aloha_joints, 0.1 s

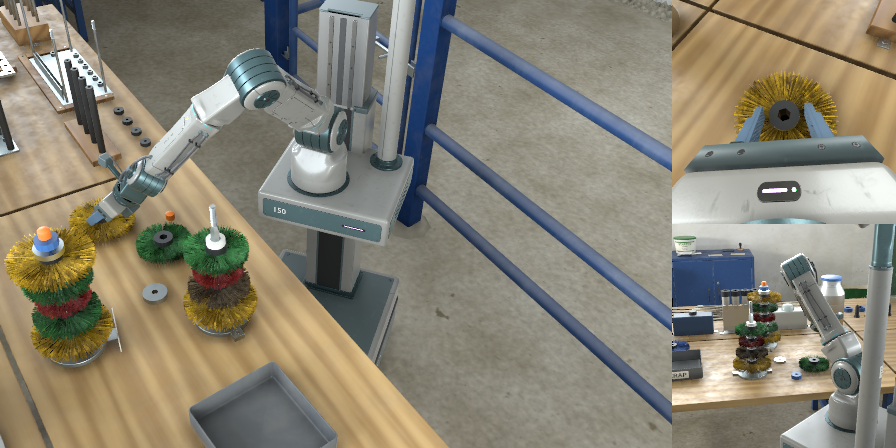R joints 5 43 -43 116 -58 13 -63, 390 -441 841, -8 -70 -71, -99 11 1, 58. Torso joints 441. Base. Camera 1478 436 1944, -73 -20 -65, -30 95 5
[0.095, 0.744, -0.751, 2.027, -1.020, 0.230, -1.092, 0.53, 0.441, 0.000, 0.000, 0.000]

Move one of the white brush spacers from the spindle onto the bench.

[0.098, 0.733, -0.746, 2.027, -1.019, 0.237, -1.099, 0.53, 0.441, 0.000, 0.000, 0.000]
